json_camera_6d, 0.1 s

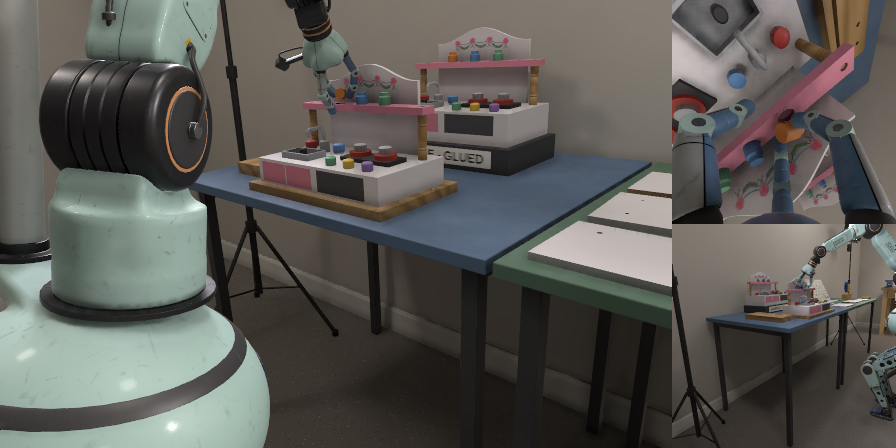R 4 -283 1130, 26 62 74, 28 -78 56, 41, tips 0 -45 147, 14 10 146, -22 8 149. Base. Camera 1060, -7 -94 -32
{"arm": {"position": [0.004, -0.283, 1.130], "rotation": [-0.924, -0.062, 0.378, 0.281, -0.780, 0.560], "gripper": 0.041, "thumb": [0.000, -0.045, 0.147], "index": [0.014, 0.010, 0.146], "middle": [-0.022, 0.008, 0.149]}, "base": [0.000, 0.000, 0.000]}

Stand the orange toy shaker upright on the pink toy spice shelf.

{"arm": {"position": [0.002, -0.291, 1.125], "rotation": [-0.924, -0.062, 0.378, 0.281, -0.780, 0.559], "gripper": 0.026, "thumb": [0.000, -0.045, 0.147], "index": [0.005, 0.008, 0.142], "middle": [-0.012, 0.007, 0.146]}, "base": [0.000, 0.000, 0.000]}
